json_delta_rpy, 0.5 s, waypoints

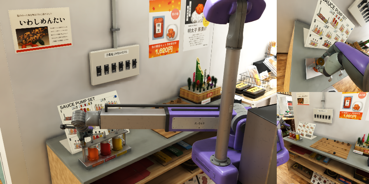R 433 689 145, 0 0 -100, 93 -37 0, 7, tips 15 28 122, 16 67 123, 7 32 71, -8 29 65, -17 31 57. Base. Camera -859 899 925, 86 -35 -36, -38 -92 0

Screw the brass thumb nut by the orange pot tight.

{"arm": {"position": {"x": 1.3, "y": 0.6, "z": 0.2}, "rotation": {"roll": -0.1, "pitch": 0.4, "yaw": 47.5}, "grip": 0.13, "thumb": {"thumb_x": 0.1, "thumb_y": -3.4, "thumb_z": -0.8}, "index": {"index_x": 0.8, "index_y": 3.7, "index_z": 0.1}, "middle": {"middle_x": -0.1, "middle_y": -0.3, "middle_z": 0.5}, "ring": {"ring_x": -0.1, "ring_y": 0.0, "ring_z": -1.1}, "little": {"little_x": 0.6, "little_y": -0.3, "little_z": 1.1}}, "base": {"forward": 0.3, "left": 0.2, "turn_left": 0.0}}
